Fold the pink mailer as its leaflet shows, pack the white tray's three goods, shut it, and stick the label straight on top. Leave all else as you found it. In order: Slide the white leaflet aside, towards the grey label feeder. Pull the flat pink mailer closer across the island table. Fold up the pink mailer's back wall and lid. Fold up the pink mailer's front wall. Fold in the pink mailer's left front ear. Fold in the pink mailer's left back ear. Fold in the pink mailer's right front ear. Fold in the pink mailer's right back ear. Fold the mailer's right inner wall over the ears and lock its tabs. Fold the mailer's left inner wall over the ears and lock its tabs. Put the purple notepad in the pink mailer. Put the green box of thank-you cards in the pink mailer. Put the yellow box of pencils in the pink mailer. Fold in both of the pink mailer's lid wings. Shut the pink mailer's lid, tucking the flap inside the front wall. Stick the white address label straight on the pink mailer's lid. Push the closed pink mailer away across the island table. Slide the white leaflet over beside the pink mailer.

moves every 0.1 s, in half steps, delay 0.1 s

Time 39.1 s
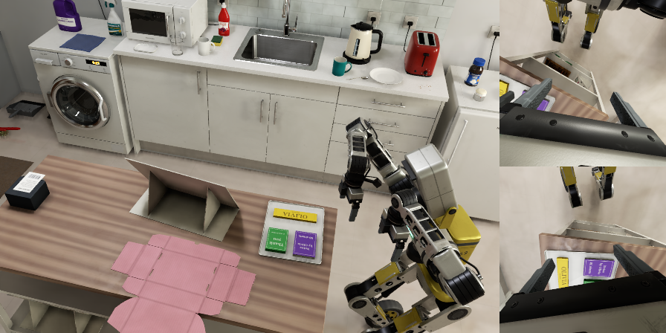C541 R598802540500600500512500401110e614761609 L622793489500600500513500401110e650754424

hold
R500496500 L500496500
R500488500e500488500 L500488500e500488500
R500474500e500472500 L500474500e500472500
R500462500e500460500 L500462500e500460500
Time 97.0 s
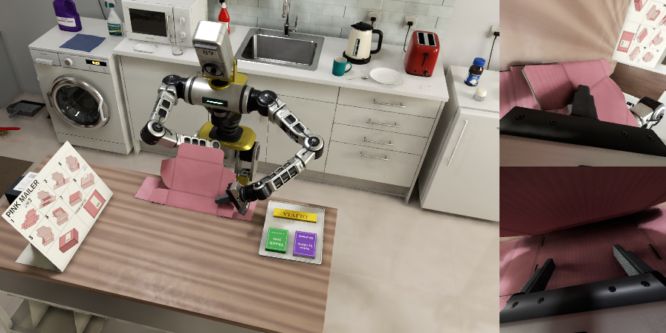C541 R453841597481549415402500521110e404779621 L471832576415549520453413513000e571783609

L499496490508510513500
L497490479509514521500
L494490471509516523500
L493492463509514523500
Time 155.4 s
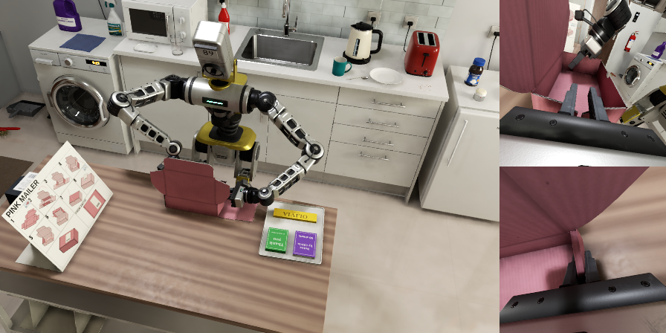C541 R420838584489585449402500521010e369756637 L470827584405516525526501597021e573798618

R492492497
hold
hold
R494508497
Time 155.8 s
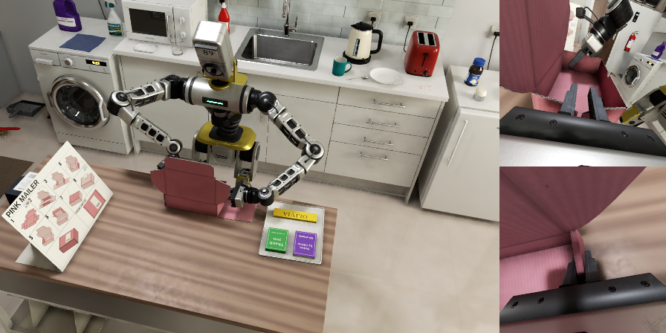C541 R420837584488585448402499522010e369755638 L470827584405516525526501597021e573798618

R494518497
R494522497
R494528497
R494536497e501518496
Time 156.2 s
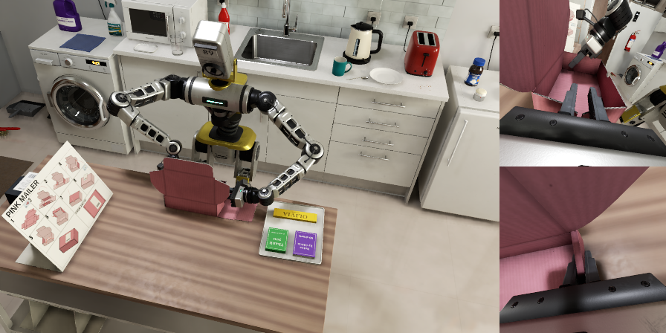C541 R420838584488584448402500521009e368756638 L470827584405517525526501597021e573798617

R494540497e503520494
R494540497e503522494
hold
hold
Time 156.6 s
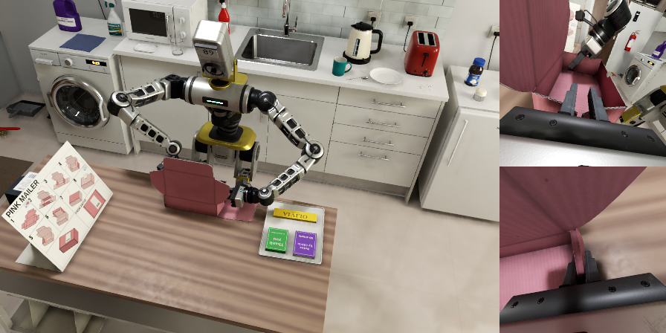C541 R420839584489585449402500521010e369756638 L470827584405517525525501597021e573798617

hold
R495522495
R497510494
R499496494 L502518500
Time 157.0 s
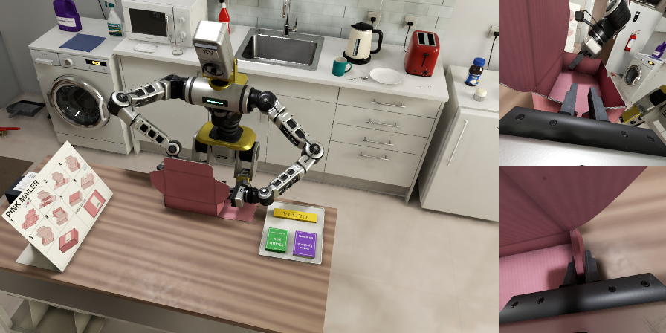C541 R420839585489586450402500521010e369756638 L470827584405516525525501597021e573798617

R499486492 L502512500503500496505
R501486492 L502510502
R501490494 L501510504
hold
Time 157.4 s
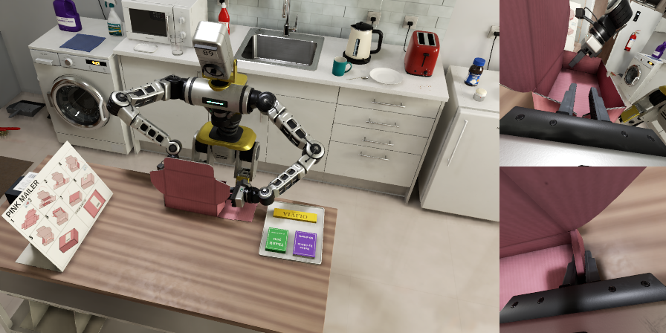C541 R420837584488585449402499521010e369755638 L471827584405517525525500597025e573798618

hold
hold
hold
hold
R498508500
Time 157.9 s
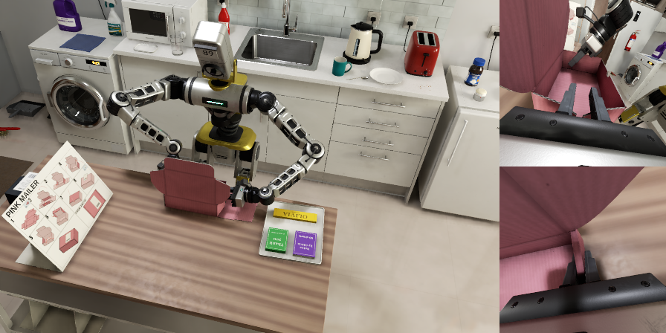C541 R420837584488585448402499521009e369755638 L471827584405517525525500597025e574798618

R498518500
R498522500
R498528500498500500500 L500512502
R498536500e505518493
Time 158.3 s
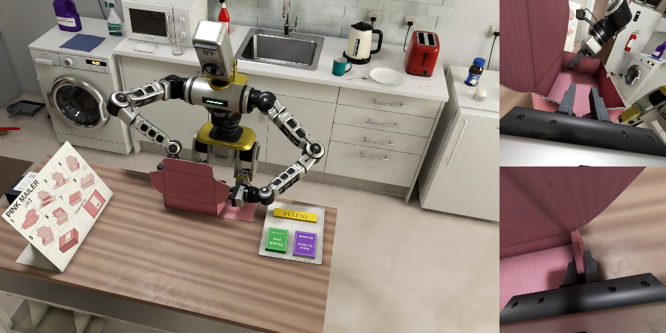C541 R419838584488584447402500521010e368756638 L470827584405517525525500597026e573798618

R498540500
R498540500
hold
hold
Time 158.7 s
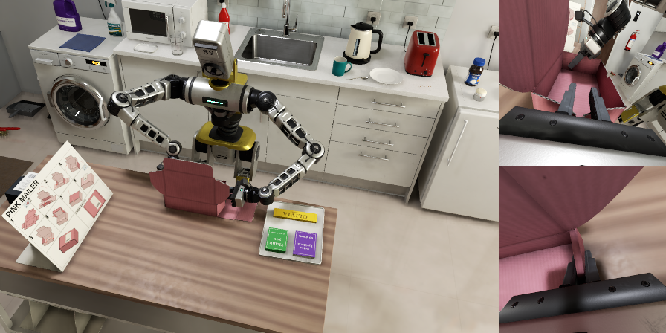C541 R420839584489585449402500521010e369756637 L470827584405517525525500597026e573798618

hold
R498512498
R501492496
R501486496
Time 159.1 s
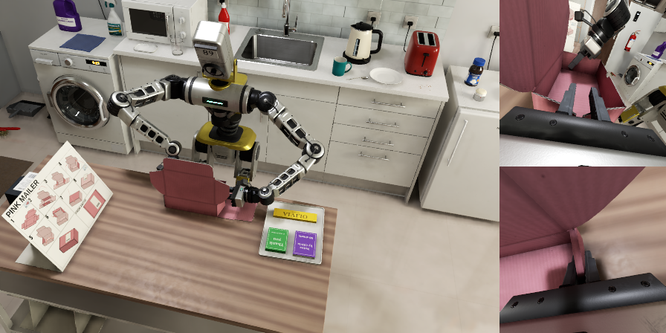C541 R420839584489586450402500521010e369756637 L470827584405517525526500597025e573798618

R501490496490500501497 L500510502500500500500
R500506498
R500514498
R500512498496498501500 L500512502
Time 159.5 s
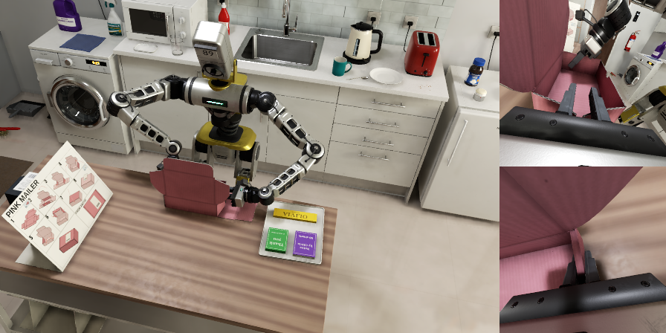C541 R420838584489585448402500522009e369756638 L470827584405517525525501597025e573798618

hold
hold
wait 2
L504486501502500498474
L512460500
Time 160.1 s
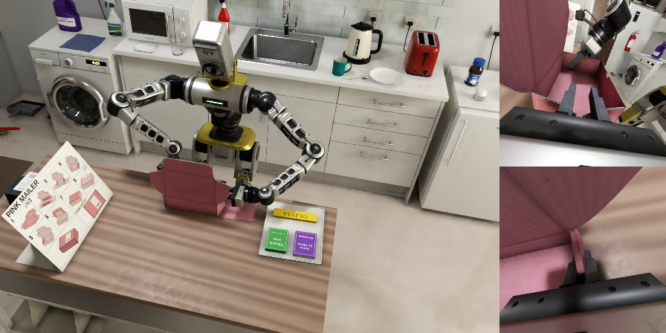C541 R420838584488585448402500522009e369756638 L470827584405517525525501597026e573798618

L531448492503496496500
L550458488505488491500
L554476487513476479500
L548492488518464470500
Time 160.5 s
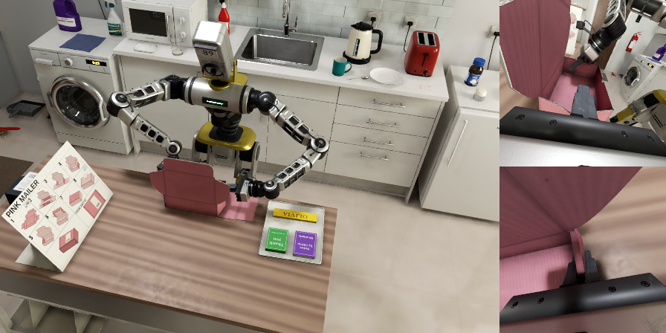C541 R420838584489585448402500521009e369756638 L477818583404520522521497598000e579791620

L544502490523458465500
L542506489523458463500
L540508487523458463500
L540508489523456463500
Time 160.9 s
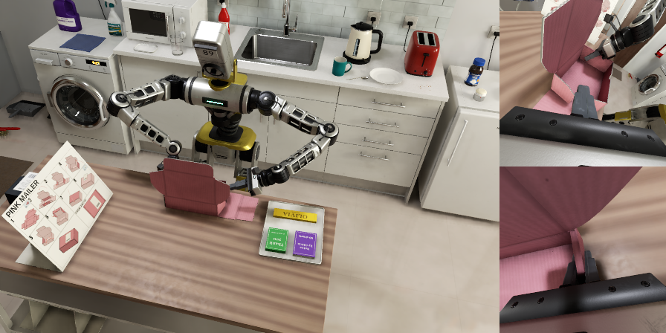C541 R420838584489585448402500521009e369756638 L487817581409542499491481598000e588779629

L539508491525456463500
L540508489525456463500
L540508487523456463500
L540508487523456463500
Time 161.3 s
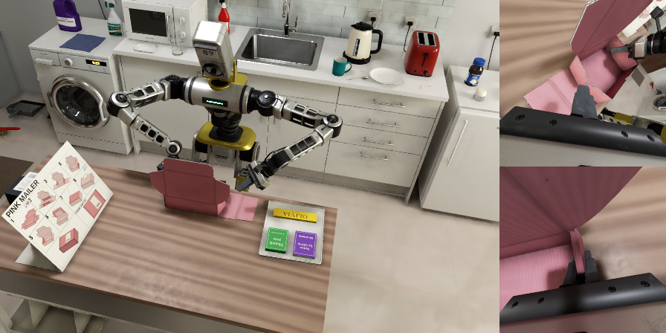C541 R420838584489585448402500521009e369756638 L495819579427566482455473585000e591772633

L540508487523454463500
L542508487523454461500
L542508487523456461500
L540512489523456463500e470498452
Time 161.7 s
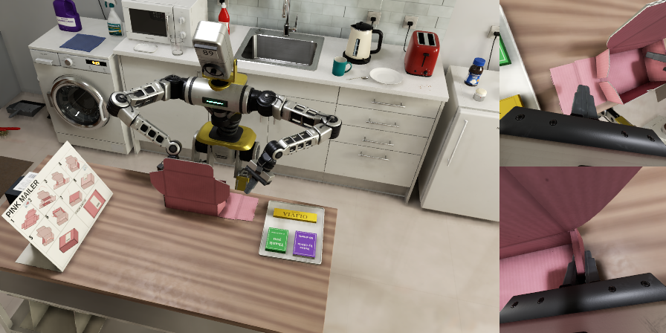C541 R420838584489585448402500521009e369756638 L504820577456586476423478560000e589772629

L540520489523456465500
L538528491521460466500
L533550492518470474500
L527568493513480481500
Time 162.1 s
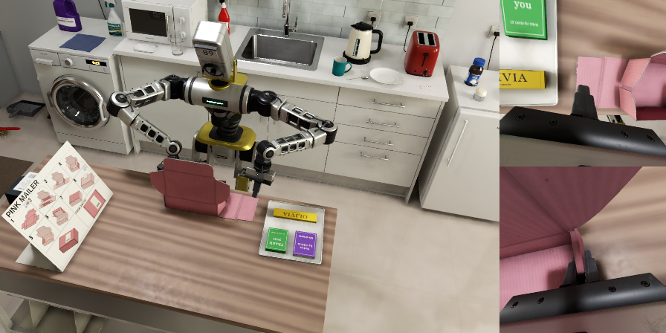C541 R420838584489585448402500521009e369756638 L512824575487597482405493531000e583772619

L521578497508490489500
L512574498
L504556499
L500536498
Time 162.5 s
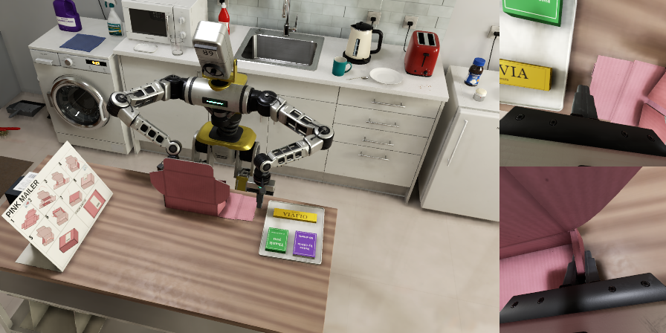C541 R420838584489585448402500521009e369756638 L517839574497599487402500521000e580777617

L492516499
L486504502
L481502504
L481502504
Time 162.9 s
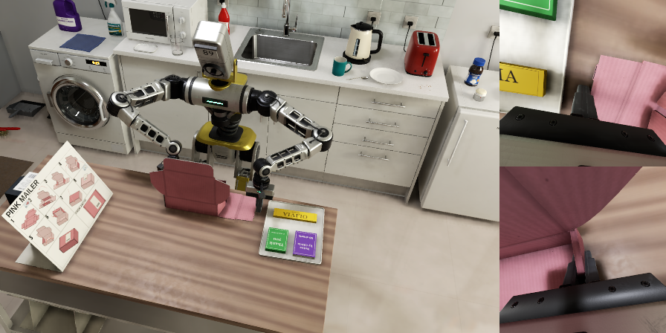C541 R420838584489585448402500521009e369756638 L516843574497599487402500521000e579778616

L488502502
hold
L488502502499500504500
hold
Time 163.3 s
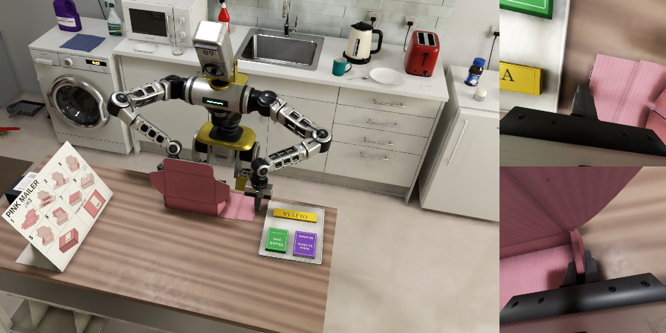C541 R420838584488585448402500521009e369756638 L515843574499599486402502521000e578779615

hold
L490494501
L490484501
L488472502
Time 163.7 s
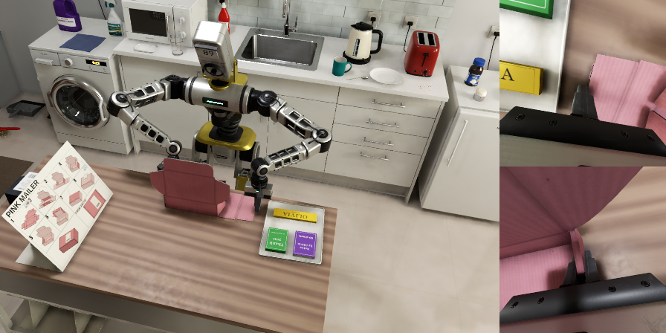C541 R420838584488585448402499521009e368756638 L515843574498599486402501520000e579779615

L486468502
L481466504
L477466503
L471468506
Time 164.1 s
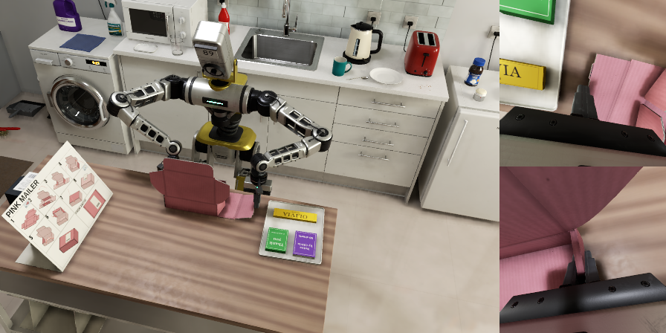C541 R420838584488585448402499521009e368756638 L514837574498599486402501520000e578777615

L465472507
L461476509
L454482510e473492474
L446490511
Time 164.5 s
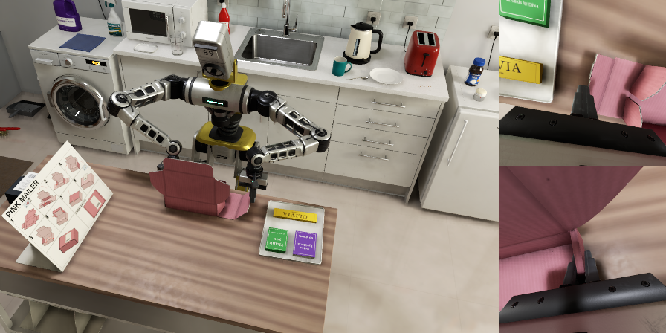C541 R420838584488585448402499521009e369756638 L509830575498599486402501520000e576776612

L442498513
L444502511
L446508509
L450518510
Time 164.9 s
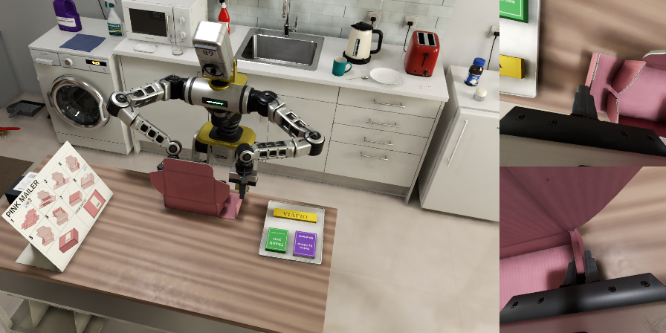C541 R420838584488585448402500521009e368756638 L497828578497599486402500521000e568776605

L457524508
L475518505
L490508501
hold
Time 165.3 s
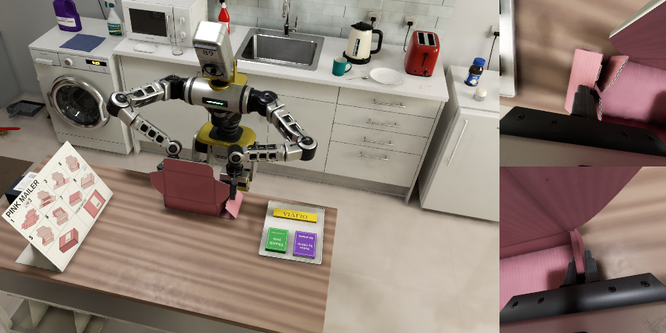C541 R420838584489585448402500521009e368756638 L489832580497599486402500521000e561779601

hold
hold
L506500499
L533486492
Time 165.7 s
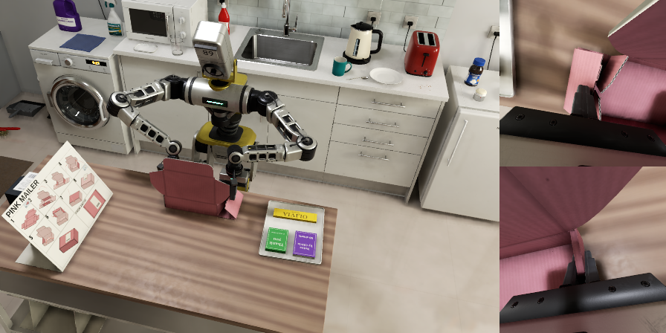C541 R420838584488585448402500521009e368756638 L489832580497599486402500521000e561779601

L565476484
L585480479
L585492479501500504500
L562508486504500515500
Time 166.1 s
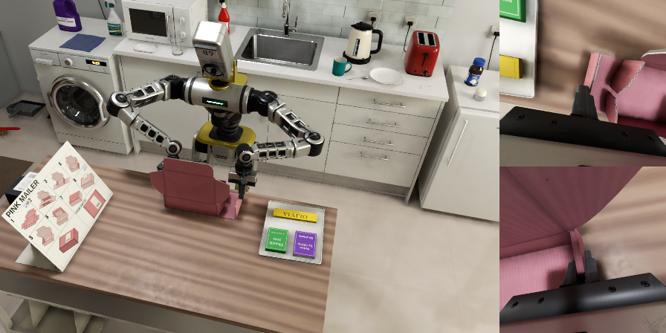C541 R420838584489585448402500521009e368756638 L501828577497599486402500521000e571776607

L536520491507500525500
L519528494508500531500
L510530497507500535500
L504532499507500537500
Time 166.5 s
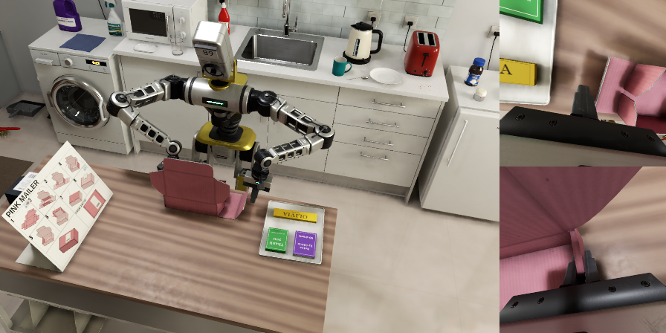C541 R420838584489585448402500521009e368756638 L510832575481598490404483521000e582776618

L500532498507500537500
L484534502508500533500
L469534506506500529500
L473522505504500519500
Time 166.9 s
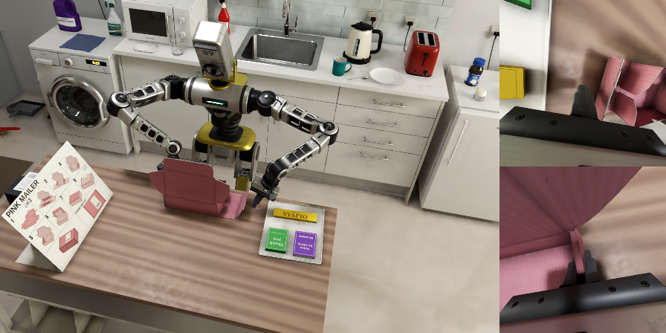C541 R420838584489585448402500521009e368756638 L509838575456590495412457519000e586777625

hold
hold
hold
L483502504499500494500
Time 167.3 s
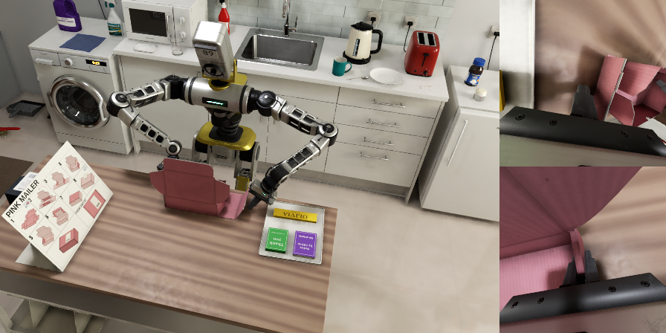C541 R420838584489585448402500521009e368756638 L506841576448586497416450518000e586778625

L467502508498500486500
L467504508495500475500e473504462
L477506503494500469500e467500457
L488508500493500465500
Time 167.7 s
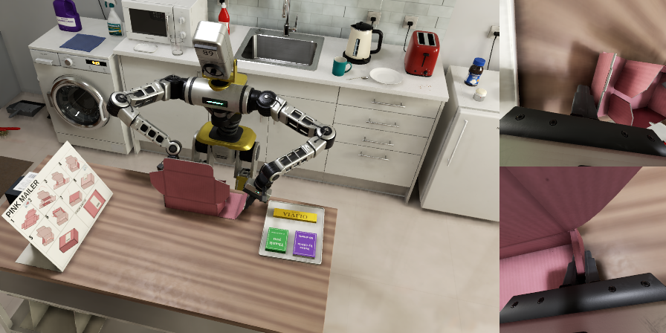C541 R420838584489585448402500521009e368756638 L501841577457590495411459519000e583779621

L490508501493500463500
L490506501493500463500
L490502501493500465500
L492494501493500473500
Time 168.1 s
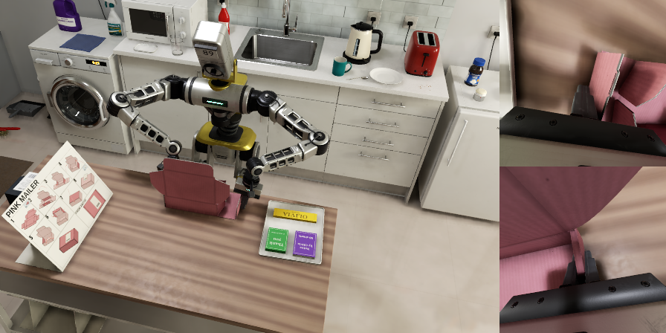C541 R420838584489585448402500521009e368756638 L499843577482598490403485521000e574780611

L490484501496500483500
L488472502499500492500
L481464504
L477464505
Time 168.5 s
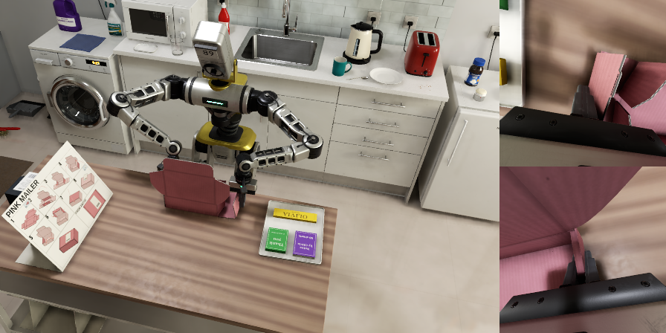C541 R420838584488585448402499521009e368756638 L498839577498599486402501520000e568779606

L473468507501502504500
L469474508
L464478509
L460482511
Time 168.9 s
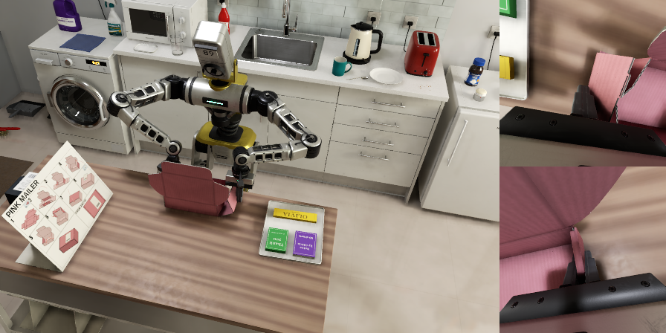C541 R419838584488585448402499521009e368756638 L495832578499599486402502520000e565777603

L458488511
L469500508
hold
hold
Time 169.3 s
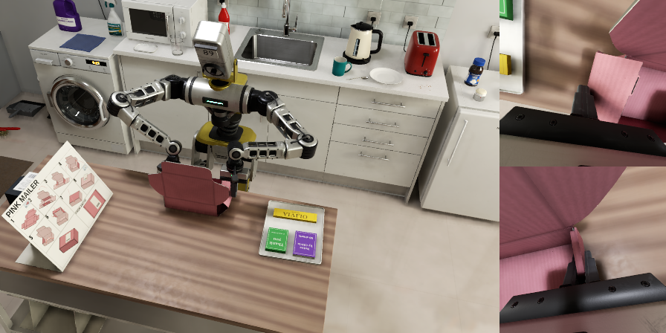C541 R419838584488585448402499521009e369756638 L490827579499599485402502520000e561776601

L492516503503502506540
L498522500505500527540
L504530497505498551538
L513544492506498559500
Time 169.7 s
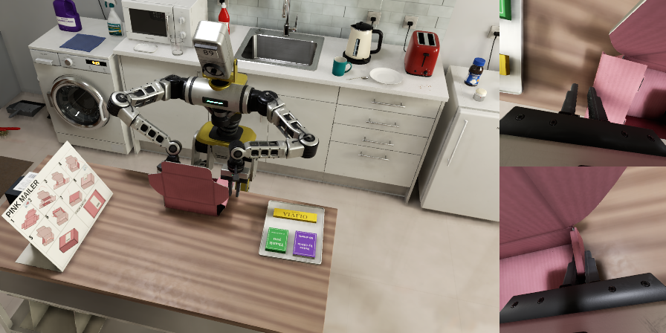C541 R419838584488585448402499521009e369756638 L490826579491599486402494520036e565776603

L515544490506496559500
L514536488506496559500
L518516488502496559500
L522512487502494559500
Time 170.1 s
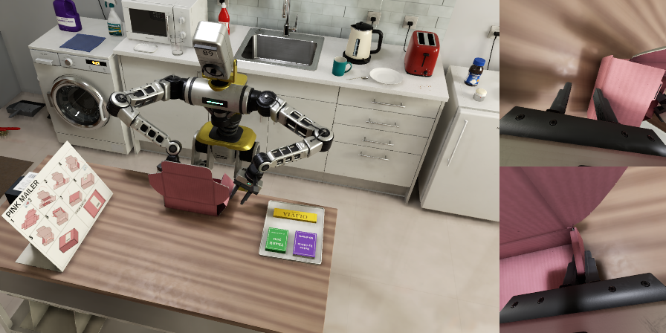C541 R419838584488585448402500521009e368756638 L493833578450586490414452517042e582780620

L520510486503494555500
L516506488501496536500
hold
hold
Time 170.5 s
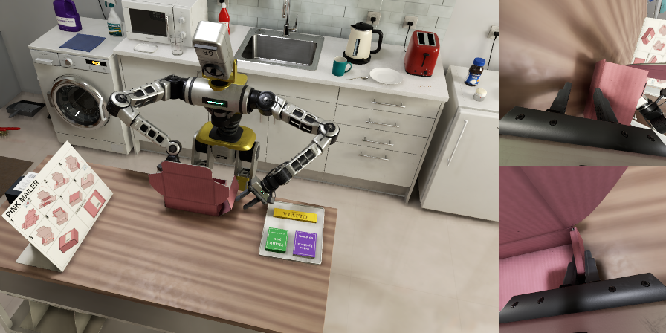C541 R419838584488585448402499521009e368756638 L497835575423562489437424513042e589779630

L498502500
hold
hold
L466498510499498504500
L437494520501496506500
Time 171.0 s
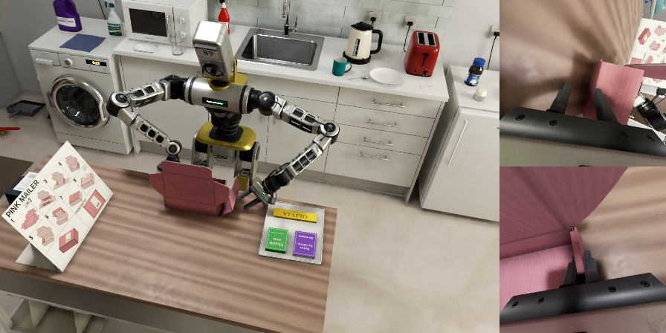C541 R419838584488585448402499521009e368756638 L496835575422561489438423513042e589779630

L437486520
L451490518
L462490515
L464486515
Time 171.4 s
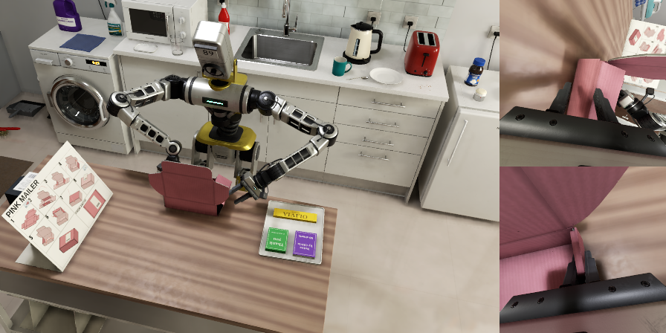C541 R419838584488585448402499521009e368756638 L486829578420558487441420512042e587780627

L460484513500502488500
L459486509497502479500
L465492505495500475500
L473500503493500473500
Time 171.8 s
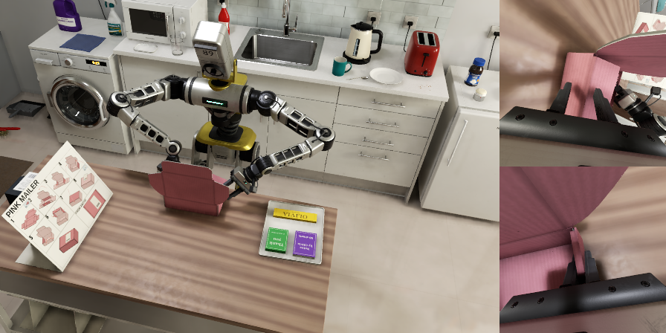C541 R419838584488585448402499521009e368756638 L478826580426566487433427514042e583781621

L477504503494500471500
L482504502494500467500
L486508502495500465500e456492454
L490510501493500465500
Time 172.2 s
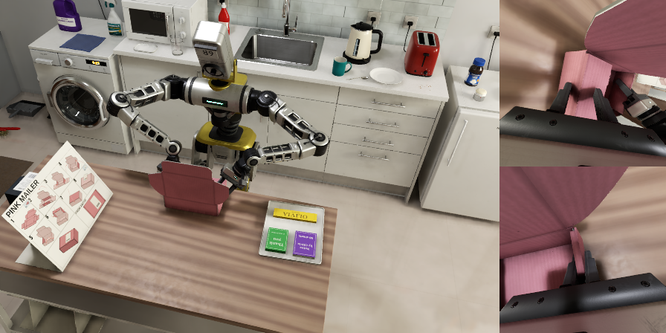C541 R419838584488585448402499521009e368756638 L474826581443580484418445517042e575782613

L492512501492500467500
L492516501494500467500
L494520501494500467500
L494522499492500467500
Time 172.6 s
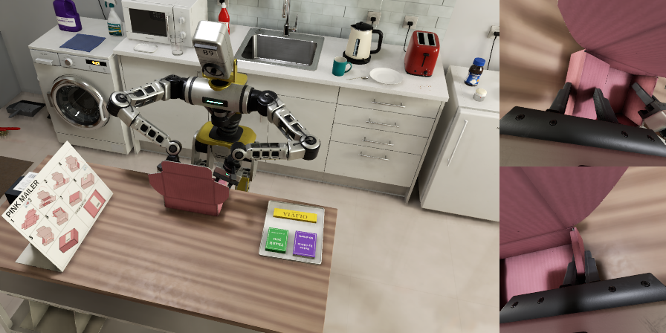C541 R419838584488585448402499521009e368756638 L473828581465591478407469518042e565780604

L494524497488500470500
L493526493481498473500
L493528489475498479500
L494528485472498486491
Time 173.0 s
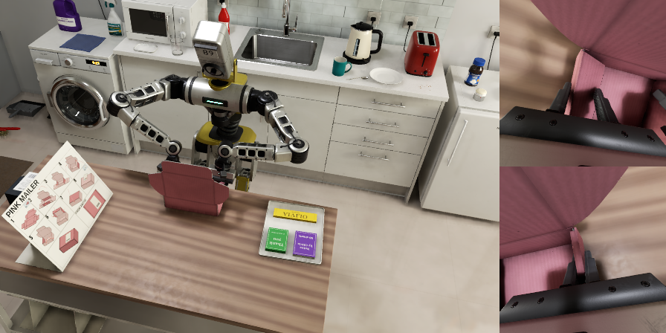C541 R419838584488585448402499521009e368756638 L472832580486593467402493519043e553779597

L496524481472500494500
L503520478476502501490
L508516483483502504490e517504506
L518512488492500503485
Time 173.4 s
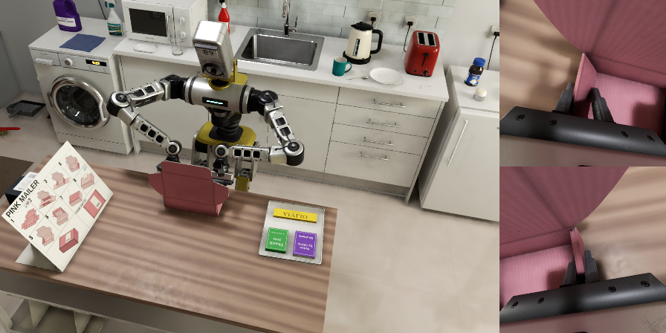C541 R419838584488585448402499522009e368756638 L473835576491585449402501519027e549781596

L517510492
hold
hold
hold
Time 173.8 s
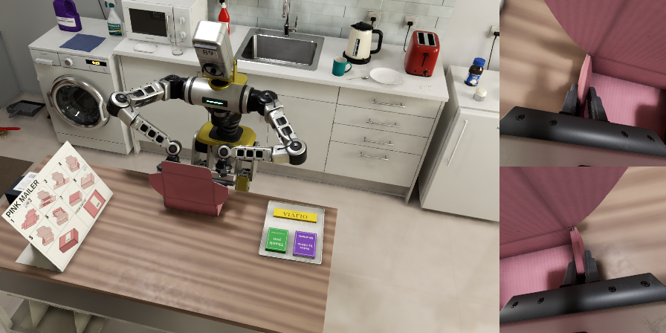C541 R419838584488585448402500522009e369756638 L474835576489584447402499520019e552781597

L505510495500500498490
L504514497
L501514496500500498500
hold
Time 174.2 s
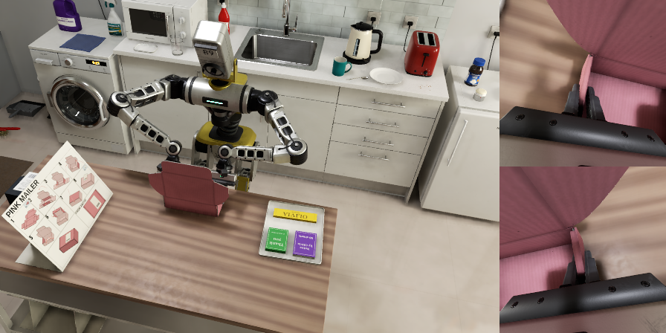C541 R419838584488585448402499522009e369756638 L475835576488584446402499520013e552781597

L501522496
L500530498
L500538498
L498542500
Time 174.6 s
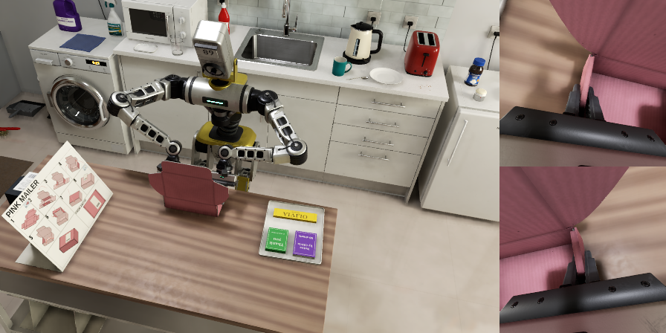C541 R419838584488585448402499522009e369756638 L475836576489583445402500520011e552782597

L498542500
L498546500
L498550500
L498550498
